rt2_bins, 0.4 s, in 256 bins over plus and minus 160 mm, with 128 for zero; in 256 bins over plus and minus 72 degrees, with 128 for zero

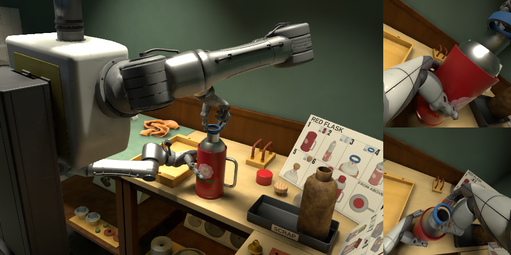R 548 -78 282, 2 6 -100, 97 -26 0, 52, tips 13 17 134, 26 86 135, 7 84 135, -11 47 60. L 549 -73 101, 19 -92 -34, -98 -20 0, 104, tips 9 11 132, 25 -111 134, 7 -111 136, -11 -109 132. Base. Camera -387 -760 752, 71 59 -38, 65 -76 3

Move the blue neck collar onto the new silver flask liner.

0 129 124 122 128 128 128 163 128 128 128 128 128 128 128 128 128 128 128 128 128 128 128 128 128 128 31 128 128 128 128 128 128 128 128 128 128 128 128 128 128 128
